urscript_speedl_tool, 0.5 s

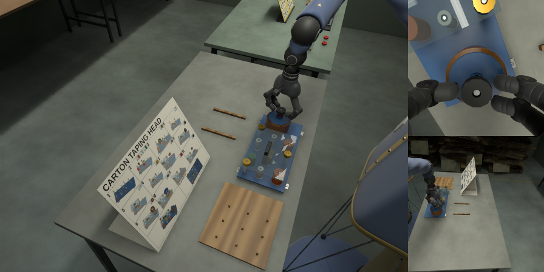R 325 795 894, 0 100 0, -64 0 77, 41, tips 0 -33 159, 15 31 160, -15 31 160. Base. Camera 903, 0 73 69, 100 0 0

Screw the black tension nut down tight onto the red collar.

speedl(in_tool([0.001, 0.000, 0.001, 0.00, 0.00, -0.07]), a=5)
rq_move(201)
set_thumb([0.000, 0.011, 0.000])
set_index([0.000, -0.010, 0.000])
set_middle([0.000, -0.011, 0.000])
set_base([0.000, 0.000, 0.000])
